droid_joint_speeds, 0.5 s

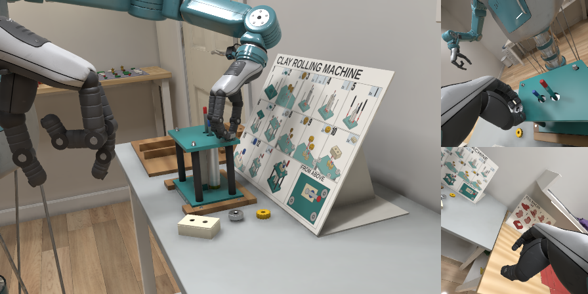R joints 38 67 -29 124 60 -73 30, 448 -303 263, 0 0 -100, 97 26 0, 24, tips 15 19 125, 15 74 125, 6 43 74. L joints 81 35 -94 56 128 -81 -104, 495 220 151, -3 -5 -100, 45 89 -6, 18, tips 17 -32 124, 24 -65 125, 6 -65 125. Torso joints 382. Base. Camera 668 -664 393, -20 93 -29, 98 19 -8

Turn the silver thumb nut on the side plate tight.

[0.00, 0.00, 0.00, 0.00, 0.00, 0.00, 0.00, 0.74, 0.000, 0.000, 0.000, 0.000, 0.000, 0.000, 0.000, 0.000, 0.000, 0.01, -0.19, 0.00, -0.27, -0.07, -0.28, -0.32, 0.97, -0.001, -0.007, -0.004, 0.000, 0.004, -0.002, 0.000, 0.003, 0.000, 0.000, 0.000, 0.000, 0.000]
